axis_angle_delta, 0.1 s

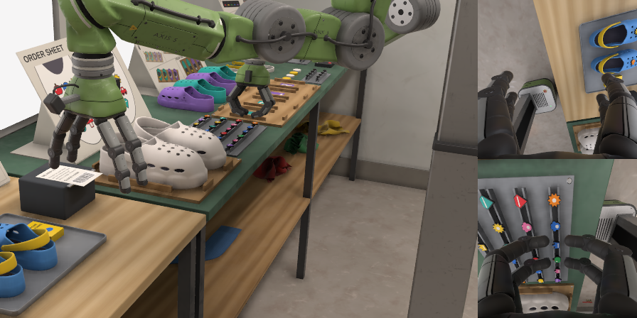R 450 -308 47, 0 15 -99, -100 2 0, 19, tips 18 -18 131, 18 17 131, -18 17 131, -18 -18 130. L 414 593 227, 0 0 -100, 97 -26 0, 126, tips 18 74 147, 18 -74 147, -18 -74 147, -18 74 147. Base. Camera -87 1448 626, 28 -89 -36, -95 -32 4

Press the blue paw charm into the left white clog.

right position: 0.0 0.1 -0.6; rotation: -0.46 -0.56 -0.69 0.3; thumb: 0.0 0.0 0.0; index: 0.0 0.0 0.0; middle: 0.0 0.0 0.0; ring: 0.0 0.0 0.0
left position: 0.0 0.0 0.0
base: 0.0 0.0 0.0
